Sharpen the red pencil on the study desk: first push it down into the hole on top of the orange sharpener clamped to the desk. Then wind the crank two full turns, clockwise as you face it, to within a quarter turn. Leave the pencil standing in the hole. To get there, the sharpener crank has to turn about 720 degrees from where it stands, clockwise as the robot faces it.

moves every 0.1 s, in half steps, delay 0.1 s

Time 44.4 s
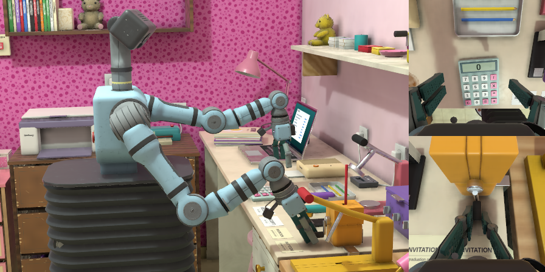C512 R569662676549587506511501401017e487638668 L568641804510599501510500401120e505599798

R495468554
R496468547
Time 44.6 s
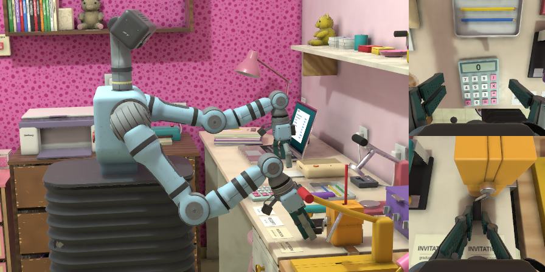C512 R569660682549587506511501401017e487639672 L568641804510600501510500401120e505599798

R497468533
R500468522
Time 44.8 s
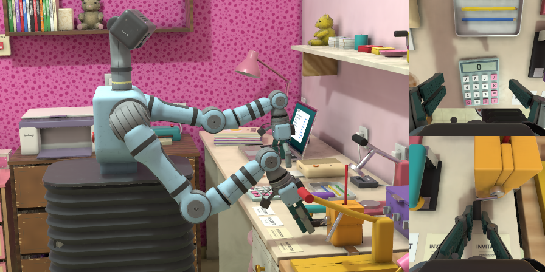C512 R568657685550587505511500401017e488639676 L568641804510599501510500401120e505599798

R499460508
R502450498
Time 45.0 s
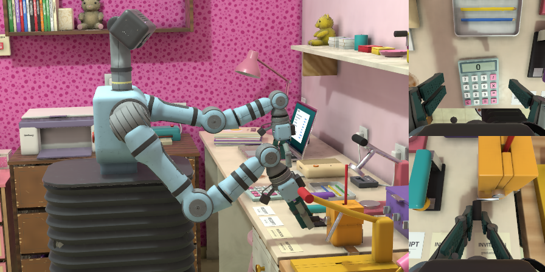C512 R568654686549587506511501401017e490638678 L568641804510599501510500401120e505599798

R504444485
R504442475
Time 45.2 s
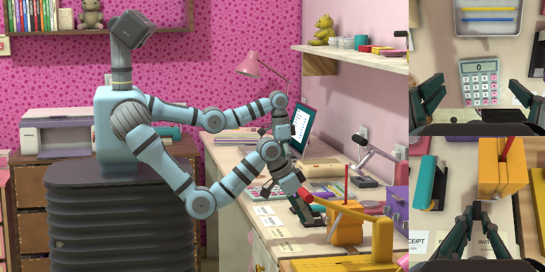C512 R568649686549587507512501401017e492636677 L568641805510600501510500401120e505599798

R505450469 L498498498
R505462469
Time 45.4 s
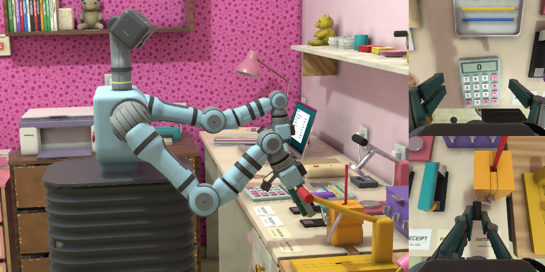C512 R569644683549587507512501401017e494633674 L568641805510599501510500401120e504599798

R506474464
R506486463
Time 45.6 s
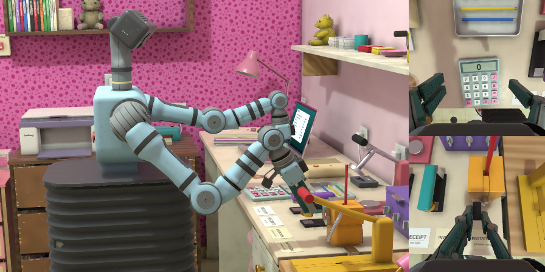C512 R569641680549587507512502401017e496631671 L568641804510600501510500401120e504599798

R507500454
R507514448
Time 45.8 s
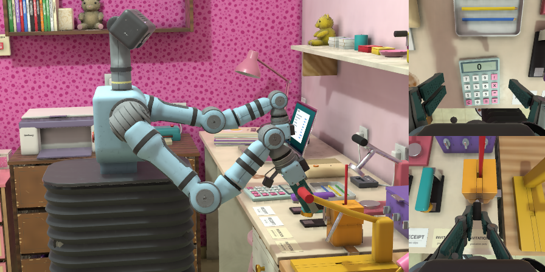C512 R569640677549587508512502401017e496630667 L568641805510599501510500401120e504599798

R507524446
R507528448
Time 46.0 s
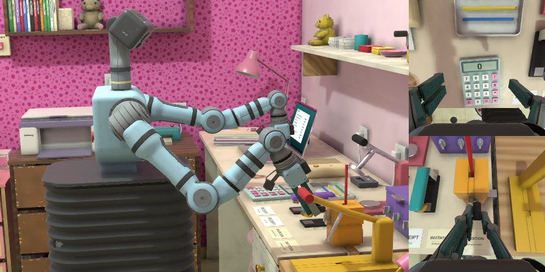C512 R570642672550586508512503401017e495629663 L568641805510599501510500401120e504599798

R507528456
R505526469
